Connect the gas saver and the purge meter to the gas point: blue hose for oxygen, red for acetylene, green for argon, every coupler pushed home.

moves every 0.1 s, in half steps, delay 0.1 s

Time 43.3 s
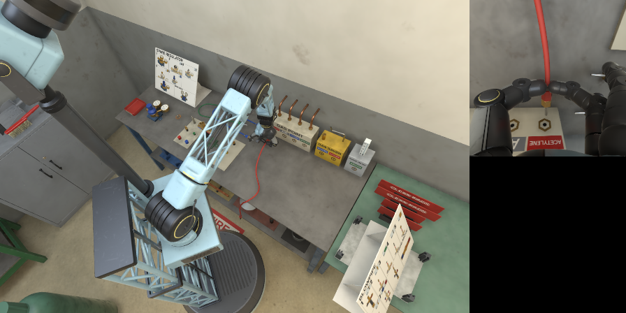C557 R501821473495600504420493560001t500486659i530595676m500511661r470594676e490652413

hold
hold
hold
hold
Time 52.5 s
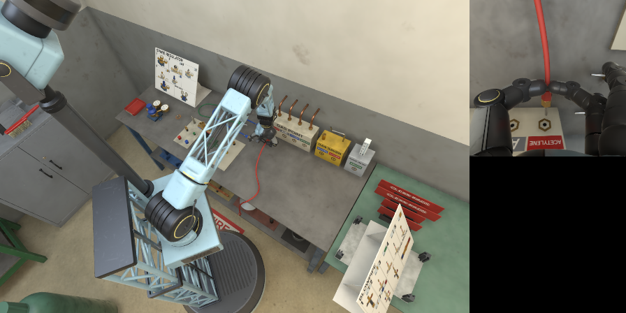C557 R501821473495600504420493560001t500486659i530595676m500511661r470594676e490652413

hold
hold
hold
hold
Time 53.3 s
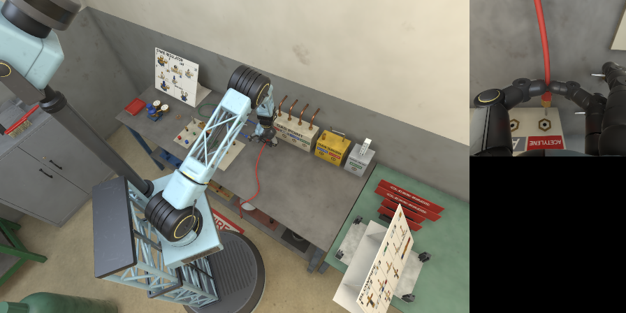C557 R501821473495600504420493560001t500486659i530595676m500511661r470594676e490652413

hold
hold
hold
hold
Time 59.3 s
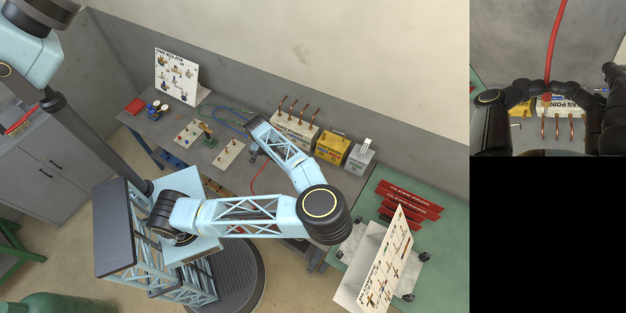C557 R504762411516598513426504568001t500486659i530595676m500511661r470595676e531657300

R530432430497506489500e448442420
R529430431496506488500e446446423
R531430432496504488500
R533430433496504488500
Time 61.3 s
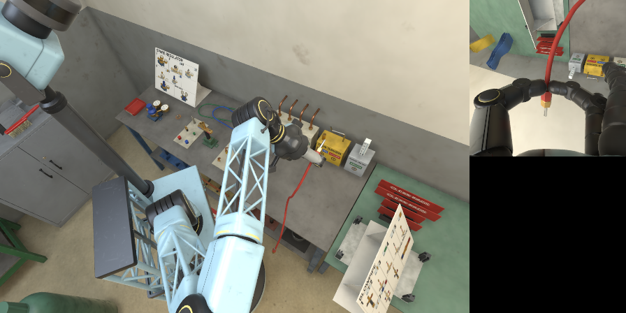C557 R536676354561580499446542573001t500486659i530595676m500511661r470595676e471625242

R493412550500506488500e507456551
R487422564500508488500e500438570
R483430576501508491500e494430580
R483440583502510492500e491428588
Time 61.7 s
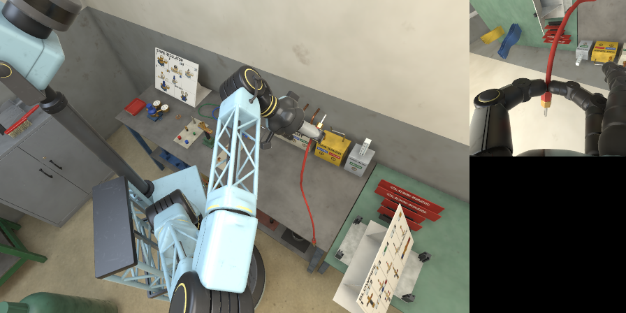C557 R534655366567574497453546576001t500486659i530595676m500511661r470595676e472612257

R481448586502510492500
R476456591504512493500
R472460593504512493500
R474464594504512493500
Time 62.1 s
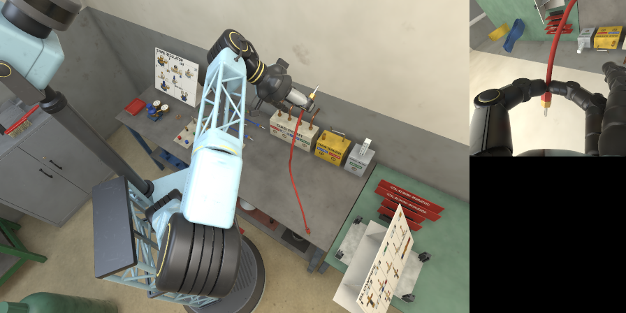C557 R530644385570571492463546580001t500486659i530595676m500511661r470595676e468597279

R471468595504512493500
R469474594506512494500
R468478593506512494500
R467482585506512494500
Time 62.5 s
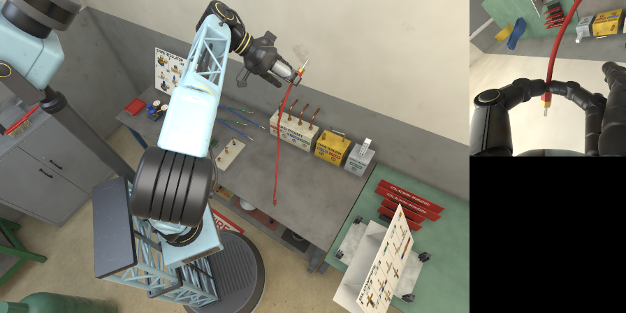C557 R524638405572568487473545585001t500486659i530595676m500511661r470595676e457585303

R470486578505510496500
R474490566507508497500
R483492544507506497500
R490496520
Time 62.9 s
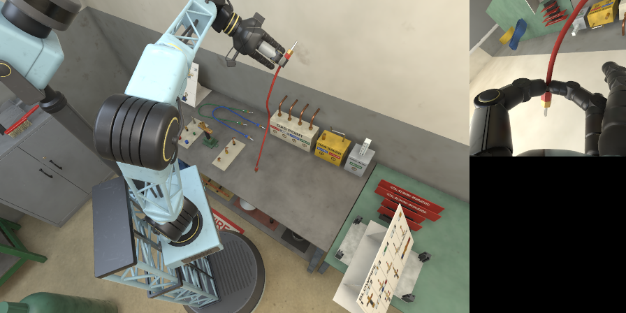C557 R519635420573566484481543588001t500486659i530595676m500511661r470595676e446580318

R497500510
R498500508500500500500
R495500513
R493498512501502498500
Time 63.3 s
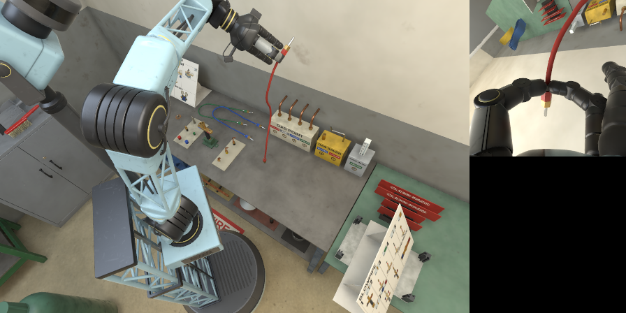C557 R517635423574565483483542589001t500486659i530595676m500511661r470595676e440579323

R497498510
R497498510e490498513
R496498511502500501500
R493500512502502501500
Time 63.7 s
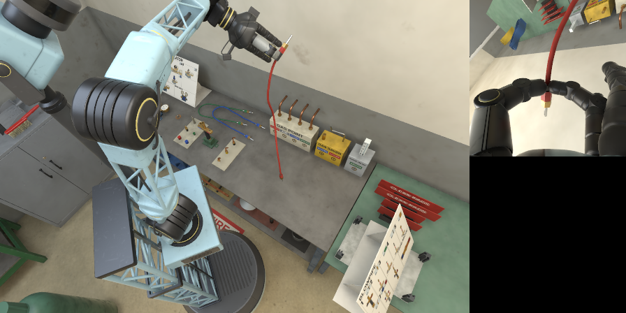C557 R516634426574565483484542590001t500486659i530595676m500511661r470595676e436578327

R495500509
R493496512501502498500
R496496511
R496498511e484500516
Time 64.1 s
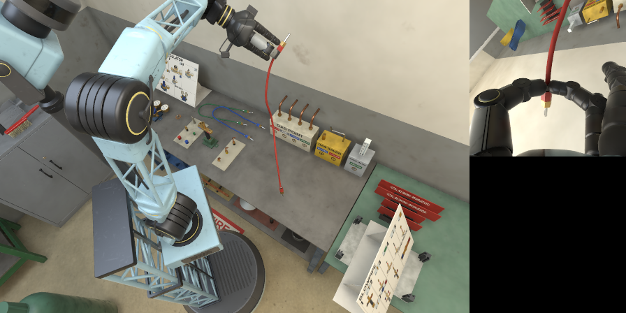C557 R515634428574565482486541590001t500486659i530595676m500511661r470595676e432577330

R496498511502502501500e488500516
R494498510503502499500e489500514
R490496517504504498500e521502512
R485496528504506498500e565510516
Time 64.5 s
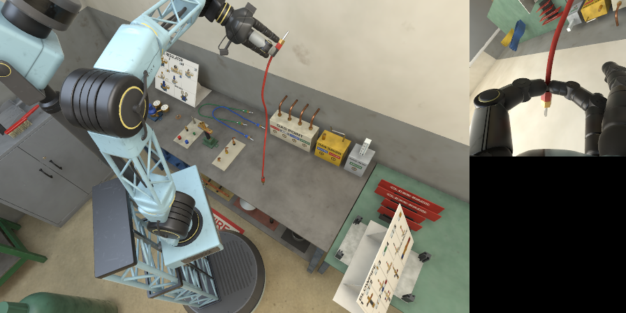C557 R514634431574565482487540591001t500486659i530595676m500511661r470595676e429577333

R485498540504506498500e591516524
R484500542502506497500e588520532
R481498540502508497500e565520536
R482500534502506497500e534514537
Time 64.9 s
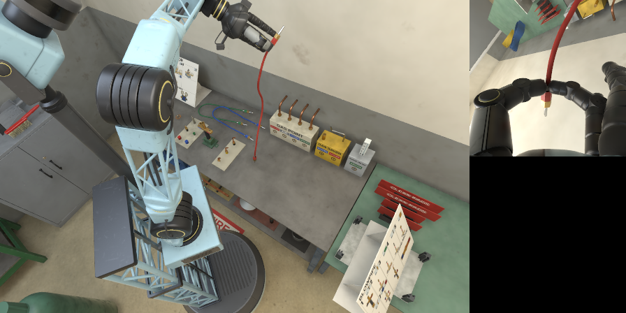C557 R511634439575564480492538592001t500486659i530595676m500511661r470595676e444580338

R490500520
hold
hold
R499500497
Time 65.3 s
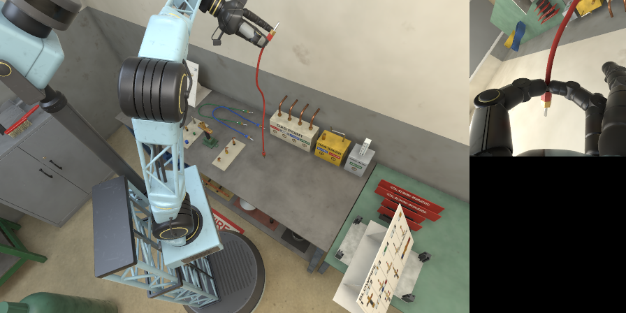C557 R508634443575563479495537593001t500486659i530595676m500511661r470595676e449582343

hold
hold
hold
hold
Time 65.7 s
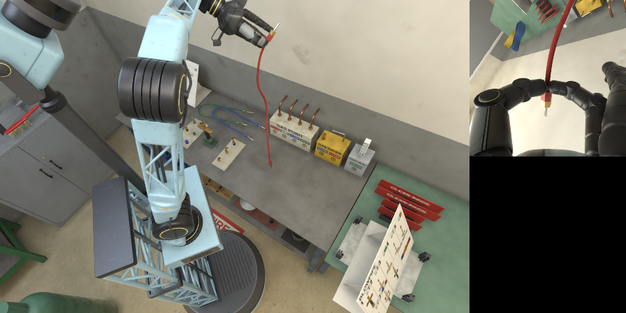C557 R508634443575563479495537593001t500486659i530595676m500511661r470595676e449582343

hold
hold
hold
hold
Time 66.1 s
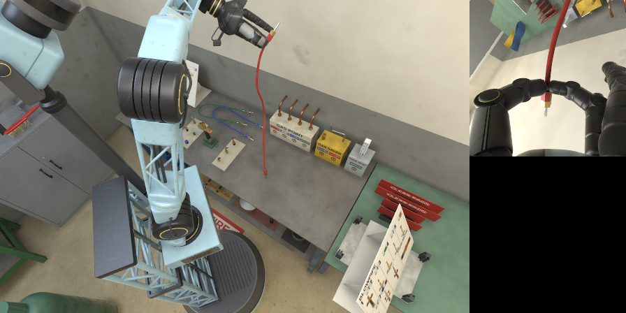C557 R508634443575563479495537593001t500486659i530595676m500511661r470595676e449582343

hold
hold
hold
hold
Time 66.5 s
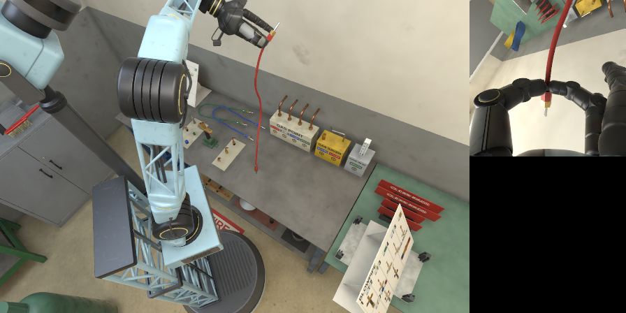C557 R508634443575563479495537593001t500486659i530595676m500511661r470595676e449582343

hold
hold
hold
hold
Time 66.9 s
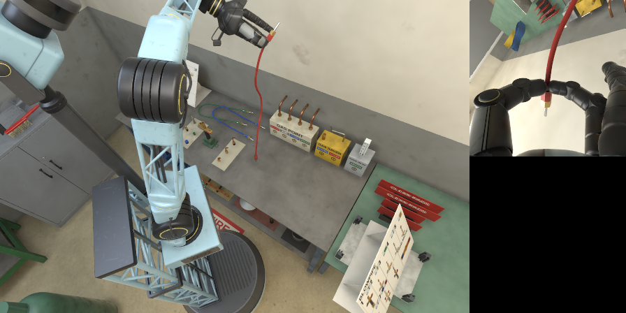C557 R508634443575563479495537593001t500486659i530595676m500511661r470595676e449582343

hold
hold
hold
hold
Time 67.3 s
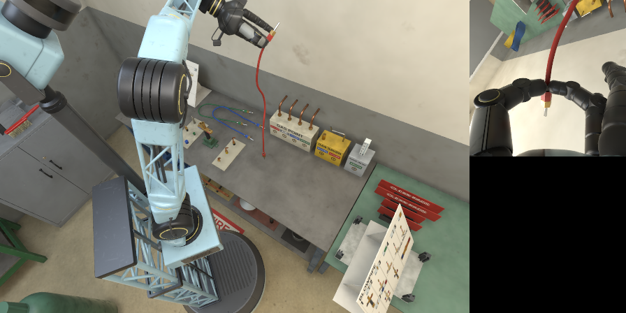C557 R508634443575563479495537593001t500486659i530595676m500511661r470595676e449582343

hold
hold
hold
hold
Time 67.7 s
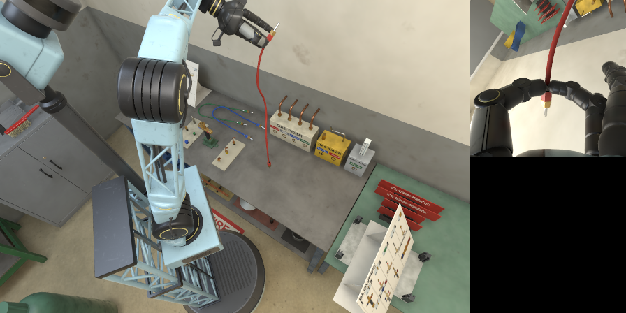C557 R508634443575563479495537593001t500486659i530595676m500511661r470595676e449582343

hold
hold
hold
hold
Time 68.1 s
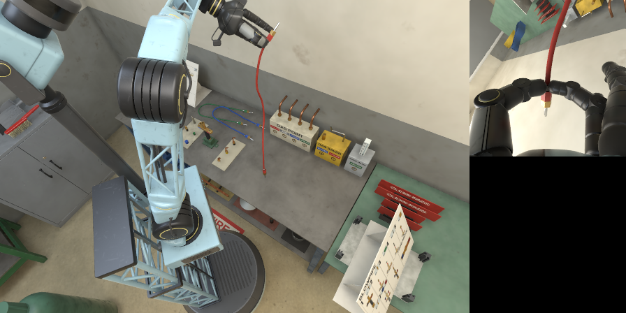C557 R508634443575563479495537593001t500486659i530595676m500511661r470595676e449582343

hold
hold
hold
hold
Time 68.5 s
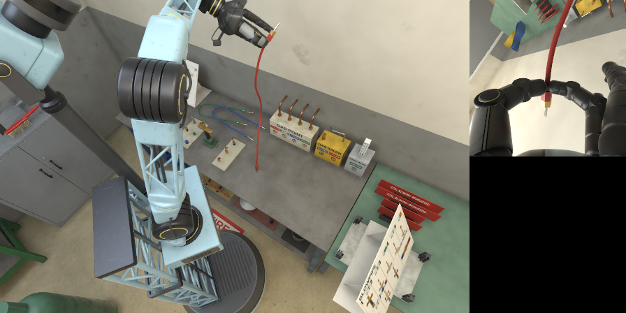C557 R508634443575563479495537593001t500486659i530595676m500511661r470595676e449582343

hold
hold
hold
hold
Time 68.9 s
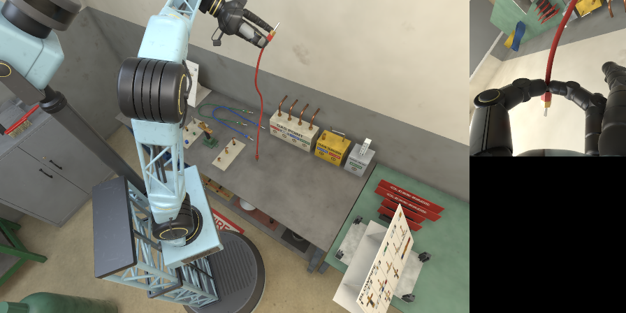C557 R508634443575563479495537593001t500486659i530595676m500511661r470595676e449582343

hold
hold
hold
hold
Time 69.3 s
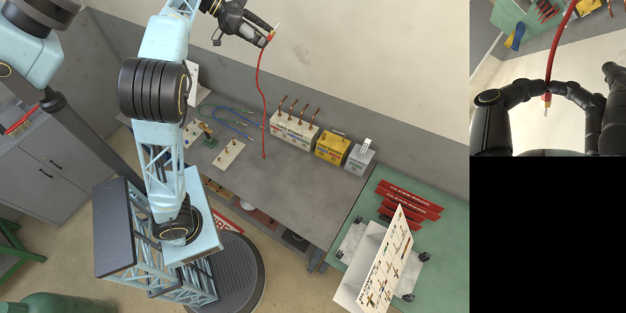C557 R508634443575563479495537593001t500486659i530595676m500511661r470595676e449582343

hold
hold
hold
hold
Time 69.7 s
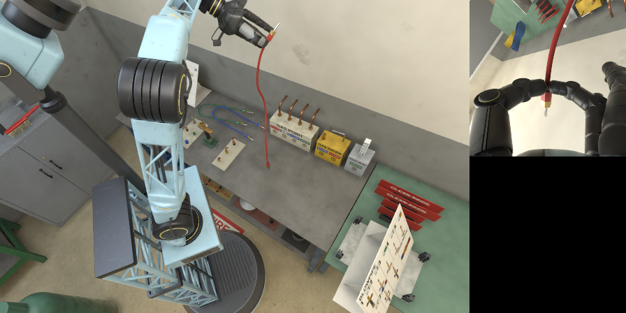C557 R508634443575563479495537593001t500486659i530595676m500511661r470595676e449582343

hold
hold
hold
hold
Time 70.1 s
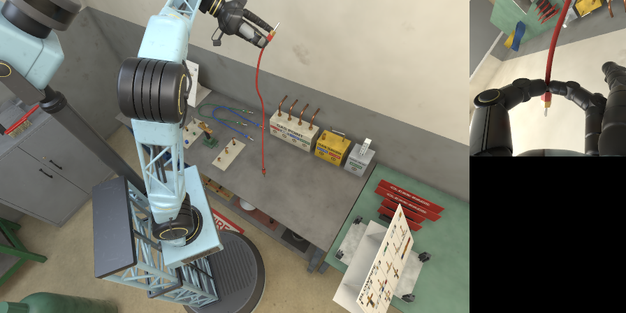C557 R508634443575563479495537593001t500486659i530595676m500511661r470595676e449582343

hold
hold
hold
hold
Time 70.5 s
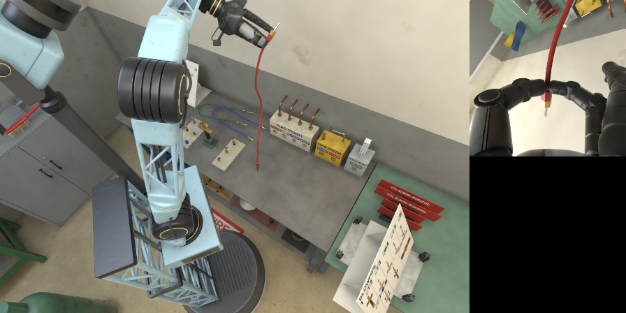C557 R508634443575563479495537593001t500486659i530595676m500511661r470595676e449582343

hold
hold
hold
hold
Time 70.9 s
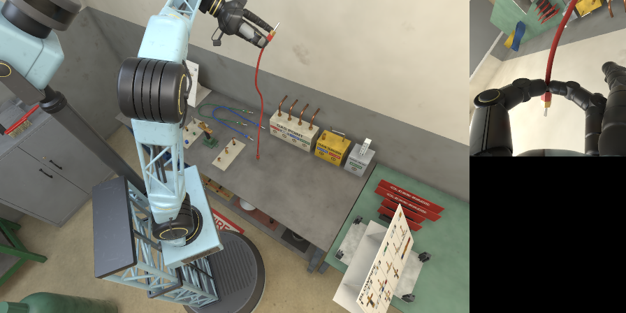C557 R508634443575563479495537593001t500486659i530595676m500511661r470595676e449582343

hold
hold
hold
hold
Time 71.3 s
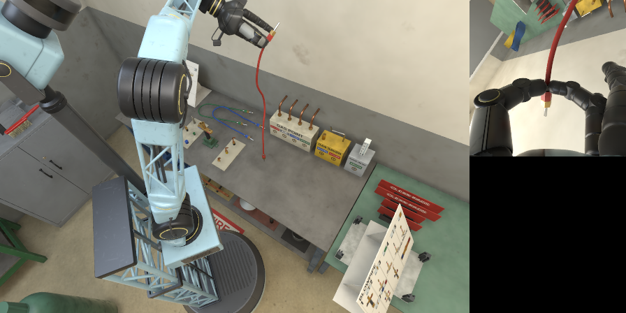C557 R508634443575563479495537593001t500486659i530595676m500511661r470595676e449582343

hold
hold
hold
hold
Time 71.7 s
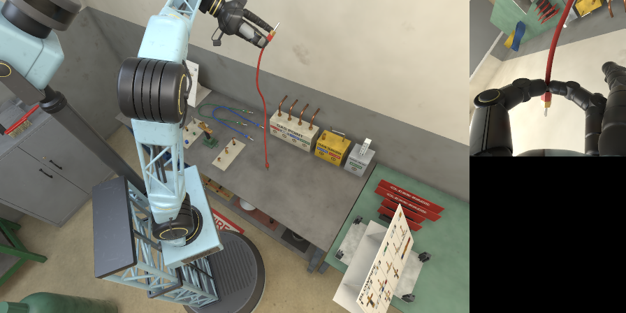C557 R508634443575563479495537593001t500486659i530595676m500511661r470595676e449582343

hold
hold
hold
hold
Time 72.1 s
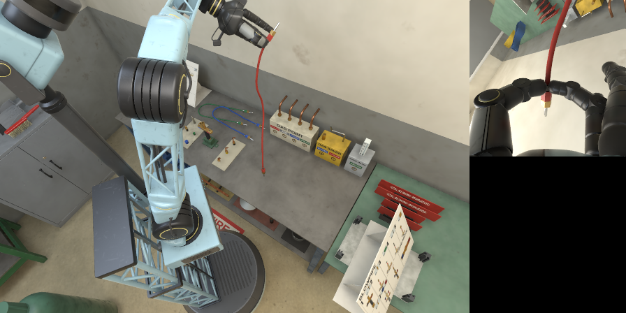C557 R508634443575563479495537593001t500486659i530595676m500511661r470595676e449582343

hold
hold
hold
hold
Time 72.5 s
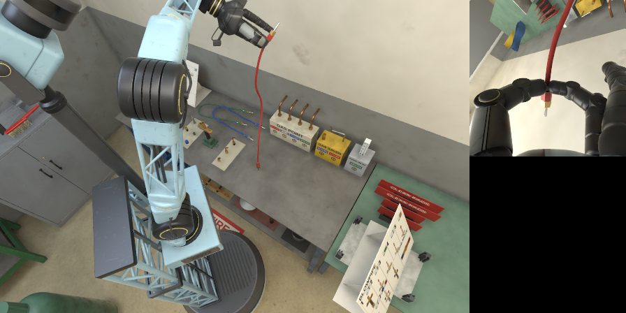C557 R508634443575563479495537593001t500486659i530595676m500511661r470595676e449582343

hold
hold
hold
hold
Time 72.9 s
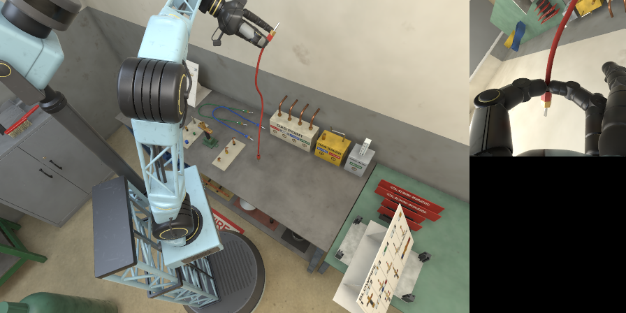C557 R508634443575563479495537593001t500486659i530595676m500511661r470595676e449582343

hold
hold
hold
hold
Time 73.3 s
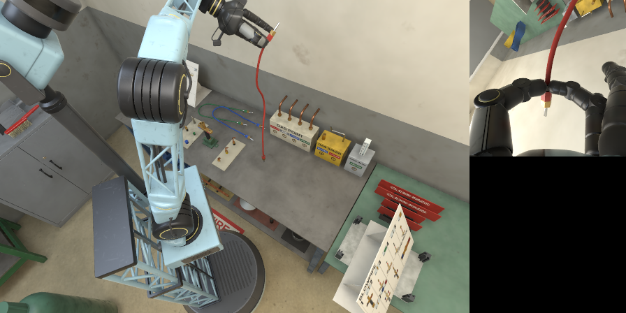C557 R508634443575563479495537593001t500486659i530595676m500511661r470595676e449582343

hold
hold
hold
hold
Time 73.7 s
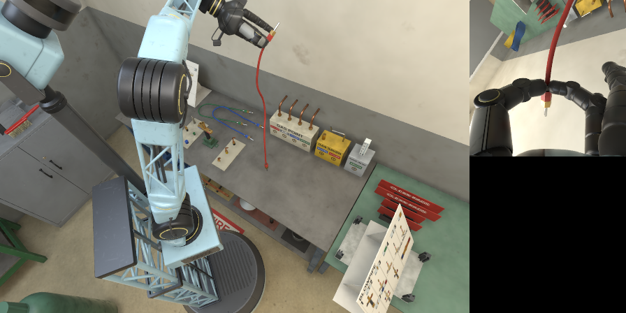C557 R508634443575563479495537593001t500486659i530595676m500511661r470595676e449582343

hold
hold
hold
hold
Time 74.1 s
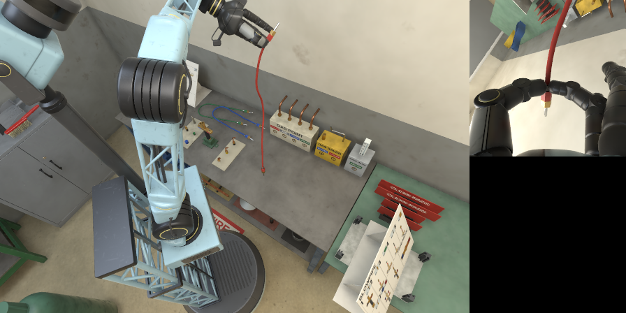C557 R508634443575563479495537593001t500486659i530595676m500511661r470595676e449582343

hold
hold
hold
hold
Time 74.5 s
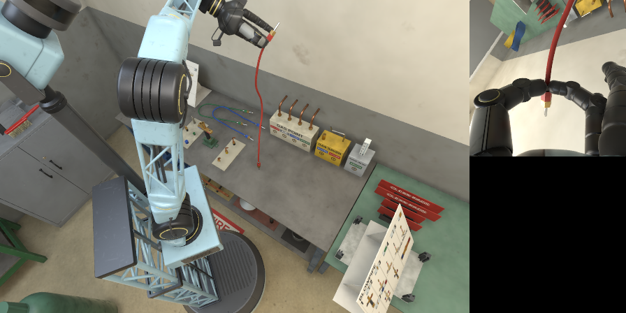C557 R508634443575563479495537593001t500486659i530595676m500511661r470595676e449582343

hold
hold
hold
hold
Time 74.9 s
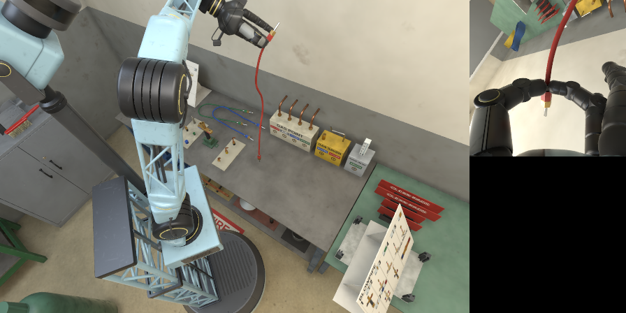C557 R508634443575563479495537593001t500486659i530595676m500511661r470595676e449582343

hold
hold
hold
hold
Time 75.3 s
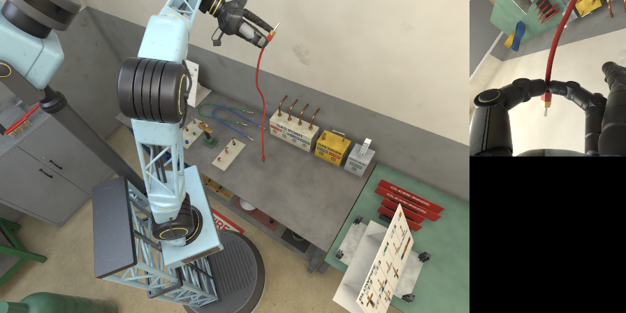C557 R508634443575563479495537593001t500486659i530595676m500511661r470595676e449582343

hold
hold
hold
hold
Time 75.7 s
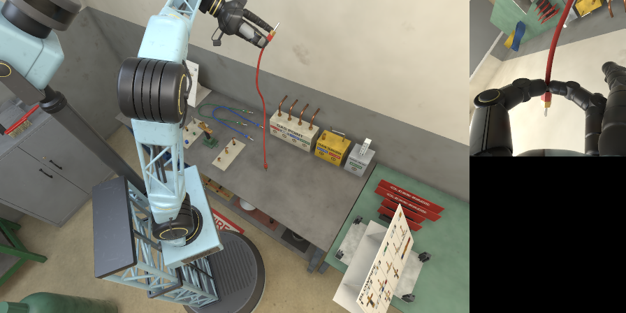C557 R508634443575563479495537593001t500486659i530595676m500511661r470595676e449582343

hold
hold
hold
hold
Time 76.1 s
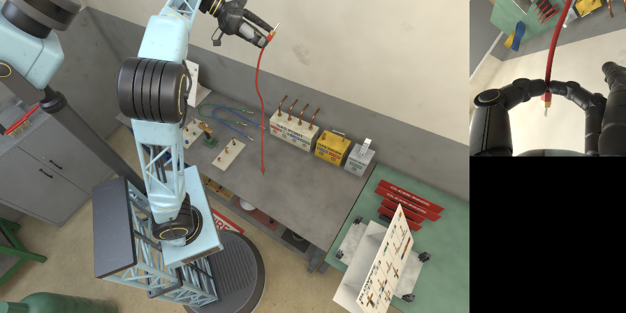C557 R508634443575563479495537593001t500486659i530595676m500511661r470595676e449582343

hold
hold
hold
hold
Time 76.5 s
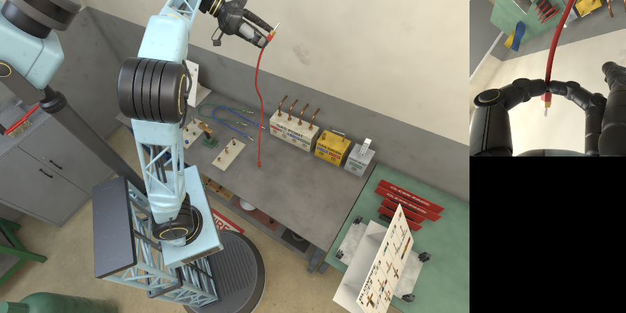C557 R508634443575563479495537593001t500486659i530595676m500511661r470595676e449582343

hold
hold
hold
hold
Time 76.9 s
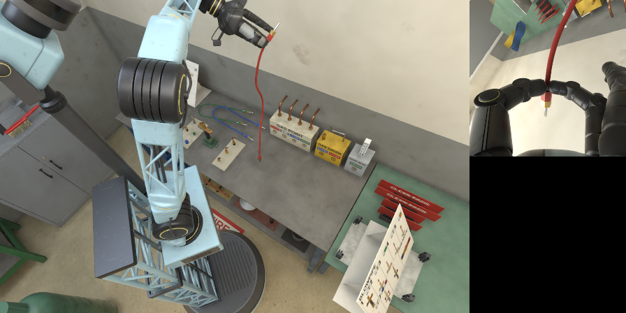C557 R508634443575563479495537593001t500486659i530595676m500511661r470595676e449582343

hold
hold
hold
hold
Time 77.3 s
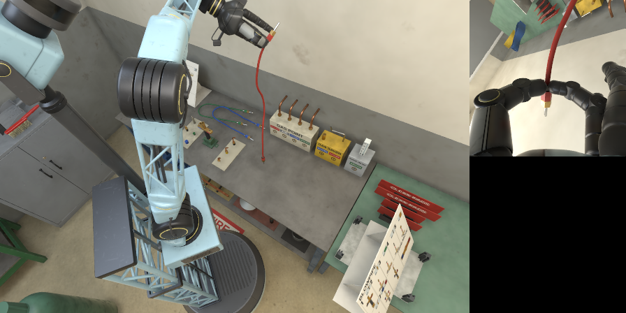C557 R508634443575563479495537593001t500486659i530595676m500511661r470595676e449582343

hold
hold
hold
hold
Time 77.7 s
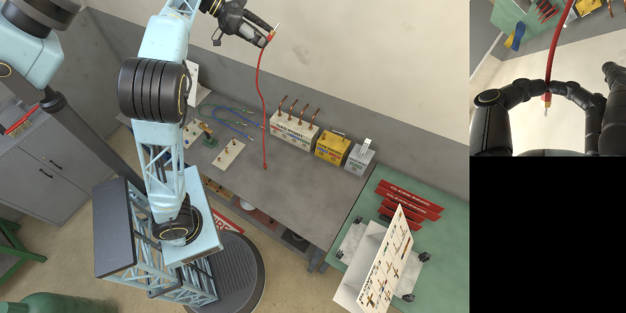C557 R508634443575563479495537593001t500486659i530595676m500511661r470595676e449582343

hold
hold
hold
hold
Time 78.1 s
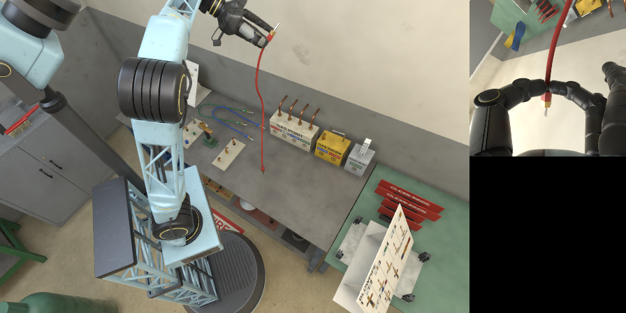C557 R508634443575563479495537593001t500486659i530595676m500511661r470595676e449582343

hold
hold
hold
hold
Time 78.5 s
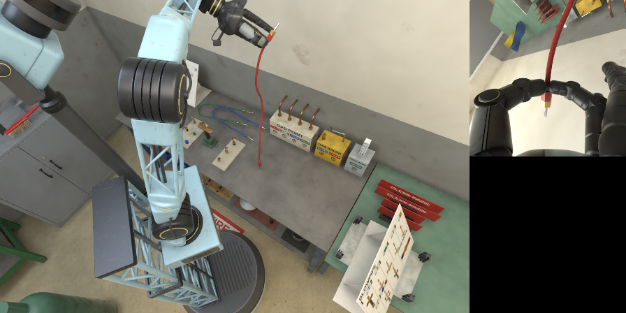C557 R508634443575563479495537593001t500486659i530595676m500511661r470595676e449582343

hold
hold
hold
hold
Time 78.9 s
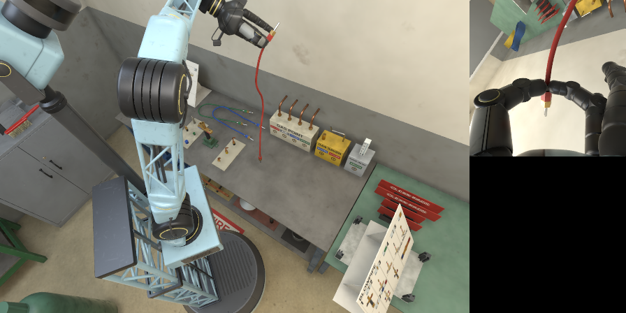C557 R508634443575563479495537593001t500486659i530595676m500511661r470595676e449582343

hold
hold
hold
hold
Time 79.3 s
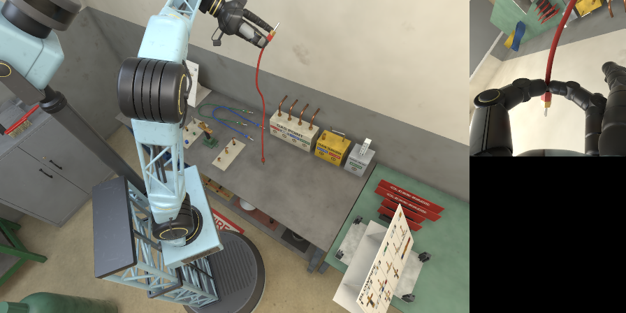C557 R508634443575563479495537593001t500486659i530595676m500511661r470595676e449582343

hold
hold
hold
hold
